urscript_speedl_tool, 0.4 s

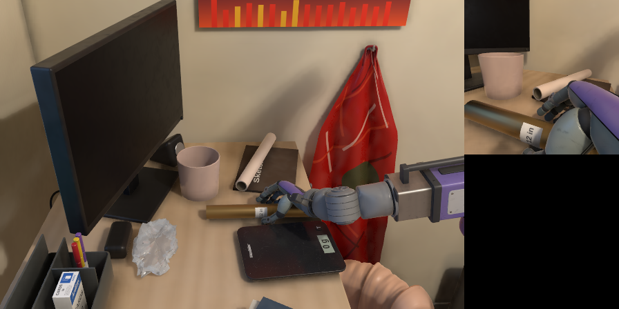R 81 675 878, -67 73 13, -11 -26 96, 51, tips 15 15 122, 21 80 123, 4 81 123, -12 81 120, -28 82 106. Camera 699, 0 51 86, 100 0 0

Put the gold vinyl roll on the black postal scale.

speedl(in_tool([0.000, 0.000, 0.000, 0.00, 0.00, 0.00]), a=5)
rq_move(145)
set_thumb([0.000, 0.012, 0.000])
set_index([0.000, -0.020, 0.000])
set_middle([0.000, -0.020, 0.001])
set_ring([0.000, -0.020, 0.000])
set_little([0.002, -0.021, 0.005])
